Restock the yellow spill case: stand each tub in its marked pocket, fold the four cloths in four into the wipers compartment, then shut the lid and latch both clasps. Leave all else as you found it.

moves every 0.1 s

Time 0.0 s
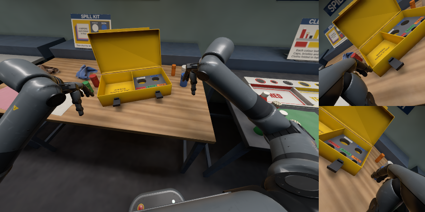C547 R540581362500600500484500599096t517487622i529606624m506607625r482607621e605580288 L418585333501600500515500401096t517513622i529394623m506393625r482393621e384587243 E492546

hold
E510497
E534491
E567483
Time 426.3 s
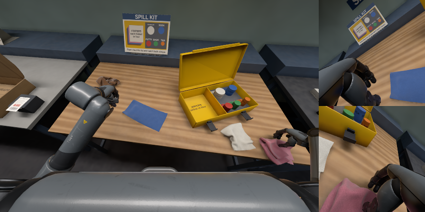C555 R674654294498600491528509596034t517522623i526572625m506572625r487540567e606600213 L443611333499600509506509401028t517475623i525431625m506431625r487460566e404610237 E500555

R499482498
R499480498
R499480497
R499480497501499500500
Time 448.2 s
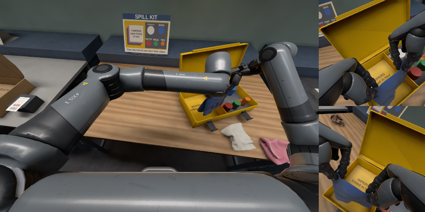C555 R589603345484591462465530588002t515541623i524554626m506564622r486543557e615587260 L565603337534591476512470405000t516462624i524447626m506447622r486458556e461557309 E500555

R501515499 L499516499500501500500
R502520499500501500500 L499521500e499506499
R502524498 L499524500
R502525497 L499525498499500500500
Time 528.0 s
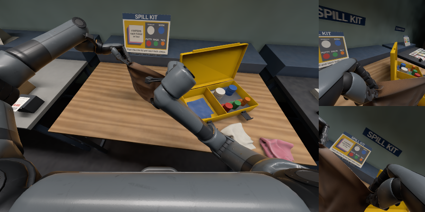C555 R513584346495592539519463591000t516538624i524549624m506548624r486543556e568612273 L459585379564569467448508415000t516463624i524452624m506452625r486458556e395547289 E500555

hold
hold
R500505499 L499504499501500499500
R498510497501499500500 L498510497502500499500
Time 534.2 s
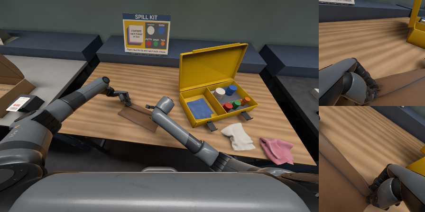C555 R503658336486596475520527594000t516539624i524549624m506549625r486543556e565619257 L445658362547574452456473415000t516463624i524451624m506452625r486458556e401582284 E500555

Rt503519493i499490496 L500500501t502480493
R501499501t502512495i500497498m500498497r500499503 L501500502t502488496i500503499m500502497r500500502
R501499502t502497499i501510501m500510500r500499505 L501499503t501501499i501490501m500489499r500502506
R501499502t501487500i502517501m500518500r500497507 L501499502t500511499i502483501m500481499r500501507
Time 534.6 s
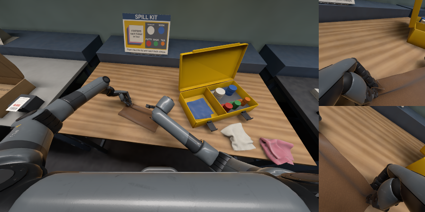C555 R503658336486596475520527594000t516538623i524554626m506554624r487541560e565619257 L445658363547574452456473415000t517463623i524446625m506446624r487459560e402582284 E500555

R501499501t501485500i502518499m500519500r500498507 L501499502t500514500i502482499m500481500r500501506
R501499501t500489500m500511500r500500506 L502499502i501488499m500489500r500501505
R501499501t500496500i500505499r500501503 L501497502t500504500
R501498502i500501500 L500496503t500501500i500499500
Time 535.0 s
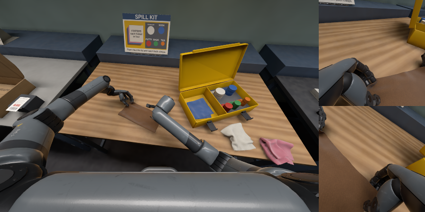C555 R504658337486596475520527594028t517525623i526569624m506569624r487540567e565619258 L446657364547574452455473415028t516475623i526431624m506431624r487460566e402582285 E500555

R502496504 L500495506
R504495506 L500494508
R505495507 L499493508
R504494507500499500500 L499493507500499501500
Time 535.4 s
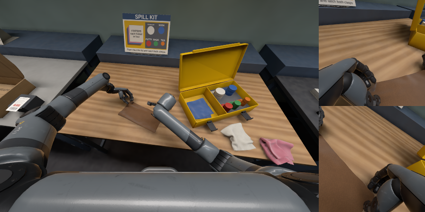C555 R505656339486596475520527594028t517525624i526569624m506569624r487540567e565618259 L445655367547574452456473415028t516475623i526431625m506431624r487460567e404581287 E500555

R503493505500497501500 L499492504500498501500
R502492504500496501500 L498492500501497502500
R501490503501495501500 L496491497501495502500e483490490
R500488503501493502500e508497505 L496489495501493503500
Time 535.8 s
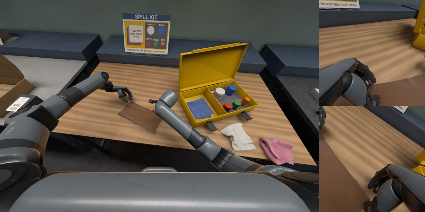C555 R506652341486596475513527595028t517525624i526569624m506569624r487540567e566617261 L444651367548576455462472412028t516475623i526431625m506431624r487460567e400578285 E500555

R500486503501491502500 L495486493501490504500
R500484504502490503500 L495484490502489504500
R500482504502489503500 L494483490502488504500
R500482504502488503500 L494483490502488505500
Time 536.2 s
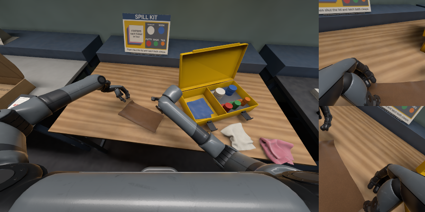C555 R506645343487596475497525597028t517525624i526569624m506569624r487540567e570616263 L442644364549580466479473406028t516475623i526431625m506431624r487460567e389571277 E500555

R500482505502488503500 L494483490502488505500
R500482505501488503500 L494483490501488505500
R500482504501488503500 L495482490501488504500
R500482504502488503500 L495483490502488504500
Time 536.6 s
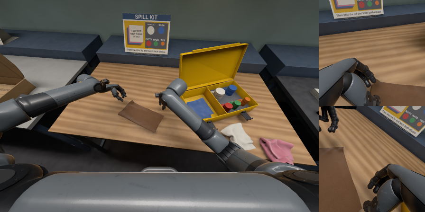C555 R506637345487596475478522595028t517525624i526569624m506569624r487540567e573614267 L440636359549584477498474403028t516475623i526431625m506431624r487460567e382562269 E500555

R500482504502488503500 L494483490502488505500
R500482505502488503500 L494483491502489505500
R500484504501490503500 L496485492502490504500
R500487504501492502500 L497488494501491503500
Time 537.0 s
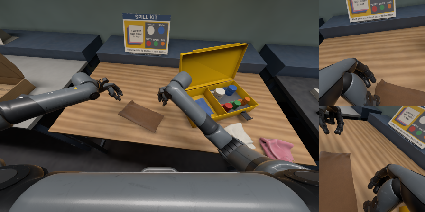C555 R506630347487596476462518591028t517525624i526569624m506569624r487540567e575611270 L437630356546588487515478404028t516475623i526431625m506431624r487460567e378556262 E500555

R500491502501494501500 L497491495501494502500
R500494502500496501500 L498494497501496501500
R500497501500498501500
L500499499
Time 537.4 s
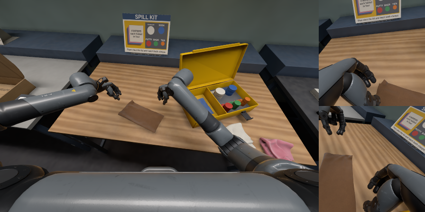C555 R506628347487596475457517589028t517525624i526569624m506569624r487540567e575610272 L437628355545589490520479404028t516475623i526431625m506431624r487460567e377554260 E500555

hold
L500500500
Rt500497500i500503500m500503500 Lt500503500i500497500m500497500
R498501500500498500500t500491500i501508500m500509500 L502501498500499501500t500509500i501491500m500491500
R495502500501496501500t500488500i501511500m500511500 L504502496500497502500t500512500i501489500m500489500
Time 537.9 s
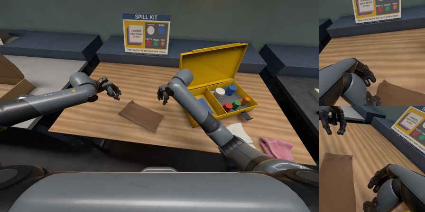C555 R506628347487596475457517589031t517523624i526571625m506571624r487540567e575610272 L437628355545589490520479404031t516477623i526429625m506429624r487460567e377554260 E500555

R492503500501494501500 L506504493500494502500
R490505499501492502500 L509506491501492503500
R487507499502490502500 L511507489502491505500
R485508499502489502500i500501500 L513508487502490505500
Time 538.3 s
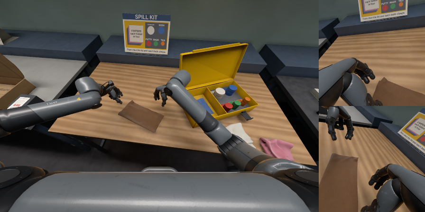C555 R501630347488596476445514583051t517513624i527580624m506581624r487540567e574610273 L440630351541591496532481407052t516488623i527420625m506419624r487460567e377557259 E500555

R484508500503488503500 L513508487502489505500
R484508500503488503500 L513509487502488505500
R484508500502488502500 L514508487501488505500e505516506
R484508500502488502500 L514509486501489506500
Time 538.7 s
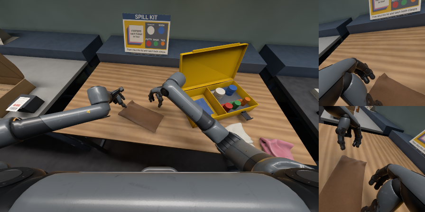C555 R495633347489597478433509573052t517512624i527581624m506581624r487540567e572609275 L445634346535594503547486413052t516488623i527420625m506419624r487460567e379564259 E500555

R484508500502487503500 L514508487502489506500
R484508500503487503500 L514509486502489505500
R484508500503488503500 L514509486501489505500
R484508500502488503500 L514509486501489505500
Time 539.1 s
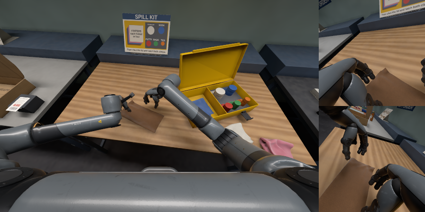C555 R487637347490597479418504557052t517512624i527581624m506581624r487540567e569608278 L452638340525596511563493423052t516488623i527420625m506419624r487460567e383574263 E500555

R484508500502488503500 L514509486501489506500
R484509500502488502500 L514510487501488506500
R484514501503488502500 L516515487502489505500
R484519503502489502500 L515520488501491504500
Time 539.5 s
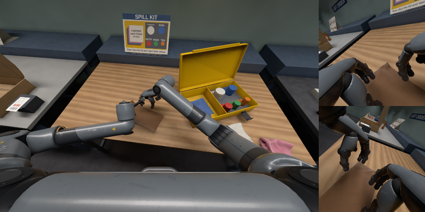C555 R481641348490598480410500543052t517512624i527581624m506581624r487540567e565606282 L457642335516597516574499433052t516488623i527420625m506419624r487460567e391585267 E500555

R487520504502492502500 L512521490500493503500
R490519504501495501500e494494508 L510519493500496502500e514514505
R492517504501497501500e498492510 L508517495501497502500e511510504
R494516505501498501500e497493508 L506516496
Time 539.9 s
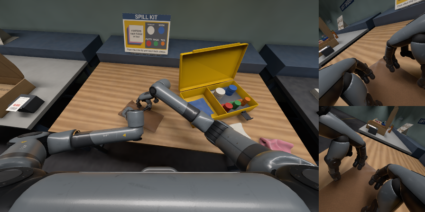C555 R475650349491598481406497533052t517512624i527581624m506581624r487540567e562603286 L462651331510598519580504441052t516488623i527420625m506419624r487460567e397592269 E500555

R496513503501498501500e496495505 L505513497500498501500
R496510502501498501500e497496505 L504509498
L503505498500499500500
R500502500500500500500
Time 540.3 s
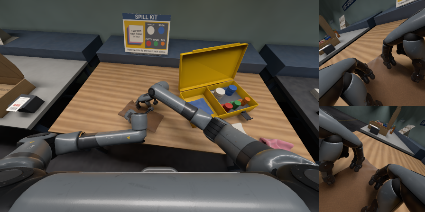C555 R473655350490598482405496530052t517512624i527581624m506581624r487540567e560601288 L464656330508598519582504442052t516488623i527420625m506419624r487460567e400595269 E500555

L500500500
hold
hold
R500502500 L500502500
R500505500 L500505500
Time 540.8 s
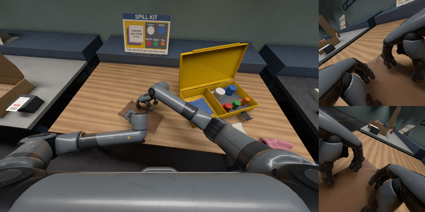C555 R473655351490598482405496530052t517512624i527581624m506581624r487540567e560601287 L464656330508598519582504443052t516488623i527420625m506419624r487460567e400595269 E500555

R500506500 L500507500
R500506500 L500507500
R500507500 L500506500
R500507500 L500506499
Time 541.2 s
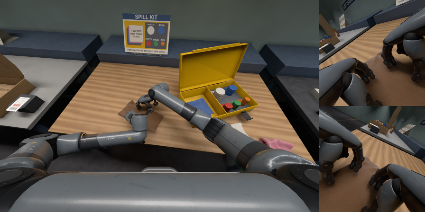C555 R473658351490598482405496530052t517512624i527581624m506581624r487540567e559602287 L464659330508598519582504443052t516488623i527420625m506419624r487460567e400596269 E500555

R500506500 L500506499
R500505499 L500506500
R500503499
Rm500501501
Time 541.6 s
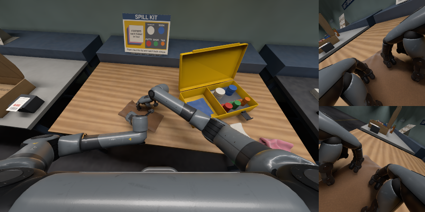C555 R473660351490598482405496530052t517512624i527581624m506580624r487540567e559602287 L463661330508598519582504443052t516488623i527420625m506419624r487460567e401597268 E500555

hold
Lt501500500
Rt500503500i500497500m500498501 Lt501496500i500503500m500502500
Rt500505500i500495500m500496500 L500501500t500494500i500505500m500505500
Rt500505500m500495500 L500502500
Rt500505500i500495500m500495500 Lt500495500i500505500m500504500
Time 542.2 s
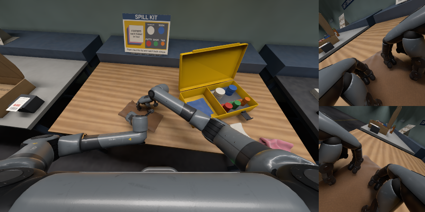C555 R473660351490598482405495530046t517515624i526577625m506578624r487540567e559602287 L464661330509598519582504442044t517484623i526424625m506423624r487460567e401597268 E500555

Rt500504500i500495500m500495500 Li500505500m500504500
Rt500504500i500495500m500496500 Lt500496500i500505500m500504500
Rt500504500i500496500m500496500 Lt500496500i500505500m500504500
Rt500504500i500496500m500496500 Lt500496500i500504500m500504500
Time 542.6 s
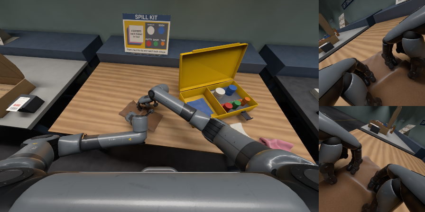C555 R473660351490598482405496530037t517519624i526571624m506573624r487540567e559602287 L464661330509598519582504442035t517481623i526430625m506428624r487460567e401597268 E500555

Rt500505500i500496500m500496500 Lt500496500i500504500m500504500
Rt500505500i500496500m500496501 Lt500496500i500505500m500504500
Rt500505500i500496500m500496501 Lt500495500m500504500
Rt500505500i500496500m500496500 Li500505500m500504500
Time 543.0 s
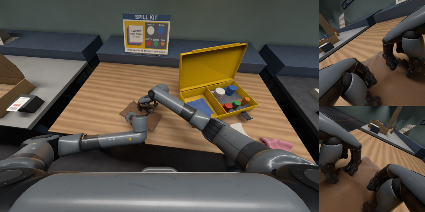C555 R473660351490598482405496530028t517523624i525567624m506569624r487540567e559602287 L464661330509598519582504442028t517478624i525435625m506432624r487460567e401597268 E500555

Rt500505500i500496500m500495500 Lt499495500i500505500m500504500
R501503500t500505500i500495500m500495500 Lt499495500i500505500m500504500
Rt500505499i500495500 Lt499495500i500505500m500505500
Rt500506500i500495500m500496501 Lt500495500i500505500m500505500
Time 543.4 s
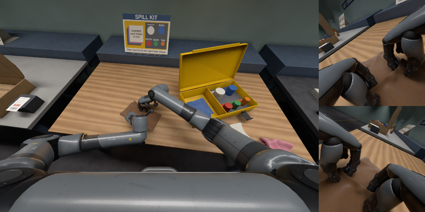C555 R473660351490598482405495530016t517529624i525560625m506564624r487540567e559602287 L464661330509598519582504442016t517472624i525441625m506437624r487460567e401597268 E500555

Ri500495500m500496501 Lt500494500i500505500m500505500
Rt500504500i500495500m500496500 Lt500494500i499505500m500505500
Rt500505500i500495500m500495500 Lt500494500i499506500m500505500
Rt500505500i499494500m500495500 Lt500494499i499506499m500505500
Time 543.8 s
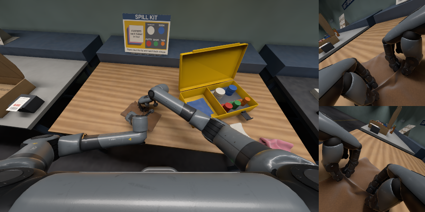C555 R473659351490598482405495530006t517534624i524555625m506560624r487540567e559602287 L464661330508598519582504443005t517466624i524447625m506443625r487460567e401597268 E500555

Rt500506499i499494499m500498500 Lt500494500i500506499m500505500
Rt500508499i499493498m500501500 Lt500493500m500506500
Rt500506498i500496498m500498499 Lt500498499i500502499m500506499
Rt501510497i500494498m500496499r500500498 Lm500507499
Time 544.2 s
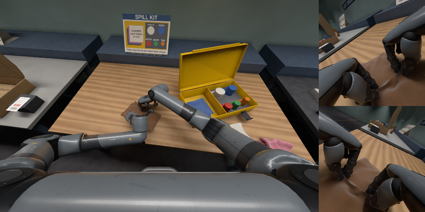C555 R473659351490598482405495530004t517535625i524553625m506559625r487540567e559602287 L463661330508598520582505443001t517465625i524449625m506447626r487460567e401597269 E500555

Rt501513496i499492497m500494498r500500497 Lt501490497i500505498m500503498
Rm500494498r500500497 Lt501484497i500506498m500503498r500500498
Rr500500497 Lt501482496i499506498m500504497r500500497
Rr500500497 Lr500500497
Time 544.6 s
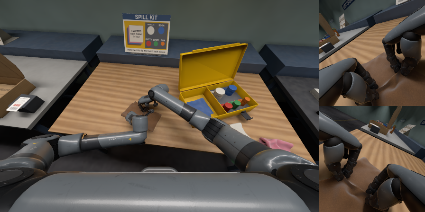C555 R473659351490598482405496530003t517536624i524553625m506557624r487541563e559602287 L464661330508598520582504443000t516465625i524449625m506448625r487460565e401597269 E500555

Rr500500497 Lr500500497
Rr500500497 Li499509497r500500497
Lr500500497
Rr500501497 Lr500500497
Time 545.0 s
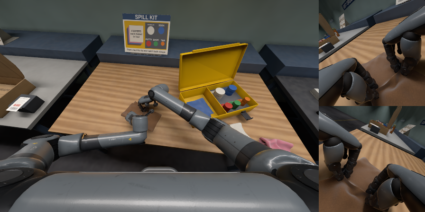C555 R473659351490598482405496530003t517536624i524553625m506557624r487541559e559602287 L464661330509598520582504443000t516465625i524448625m506448625r487460561e401597269 E500555

Lr500500497
Lr500499498
Rr500501499 Lr500499498
Lr500499499
Lr500499499
Lr500499499
Lr500499499
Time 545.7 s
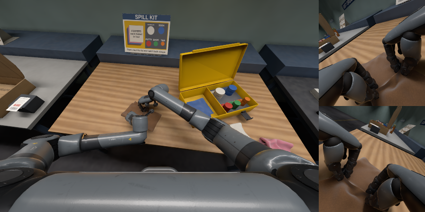C555 R473659351490598482405496530003t517536624i524553625m506557624r486542557e559602287 L464661330509598520582504443000t516465625i524448625m506448625r487458557e401597269 E500555

R501502501t501515495i499490497m500494498 L500502501t502481494i499511496m500507496r500499500
R501499501t502519493i499488496m500492497 L499499500t502477492i499513495m500509495
R501496501t502520493 L499496500
R501494501i499488495 L500493500
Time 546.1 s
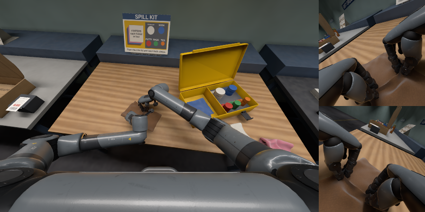C555 R473659350490598482405496530001t517537624i524553626m506555624r486542557e559602287 L464660330508598519582504443000t516464625i524448625m506448625r486457557e401597268 E500555

R501492501m500494497 L500491500
R500491500i499487495 L500491500
R500491500 L500492499
R500491500 L500491499e498495503
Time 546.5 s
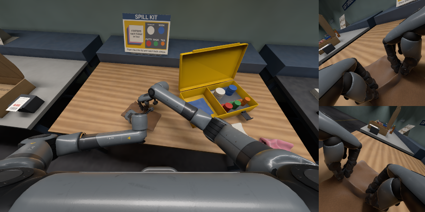C555 R473654351490598482405496530000t517537624i524554626m506555624r486542557e560601287 L464656330508598519582504443000t516464625i524448625m506448625r486457557e400596268 E500555

R500490500 L500490500
R501488501 L500488500
R501486500 L500487500
R500485500 L500486500
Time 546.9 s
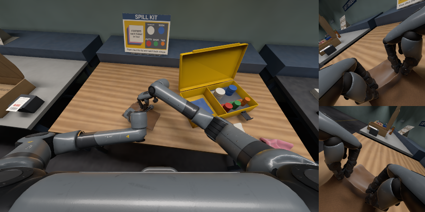C555 R473649350490598482405496530000t517537624i524554626m506555624r486542557e561601288 L464651330508598519582504443000t516464625i524448625m506448625r486457557e399594269 E500555

R500485500 L500485499
R500486501 L500485499
R500487501 L500486500
R500488500 L499488500r500500499
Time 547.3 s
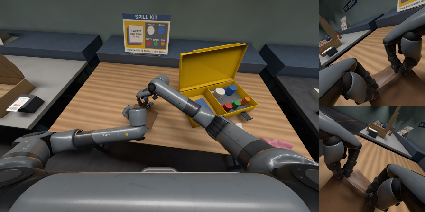C555 R473644351490598482405496530000t517537624i524554626m506555624r486542557e562600289 L464645330508598519582504443000t516464625i524448625m506448625r486457557e398593270 E500555

R501491500 L500492499
L500496499e499497503
R500499500
hold
